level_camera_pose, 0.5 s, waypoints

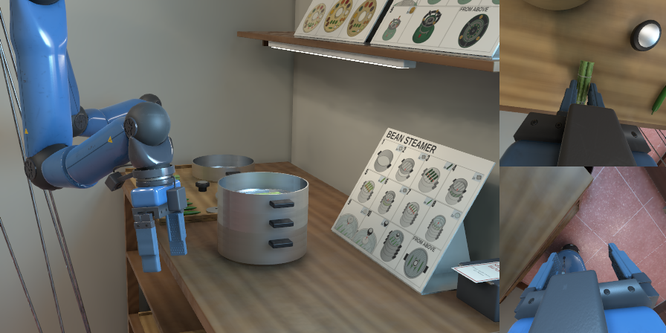R -138 408 1082, 13 98 -12, -32 -7 -95, 94. L -266 514 2075, 17 98 5, 31 0 -95, 24. Base. Camera 559, 0 23 97, 100 -1 0
R466602520513598488468493405094 L433628769517598505531500405024 B500500500

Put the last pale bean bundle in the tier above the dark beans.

L455612731517598505531500405021
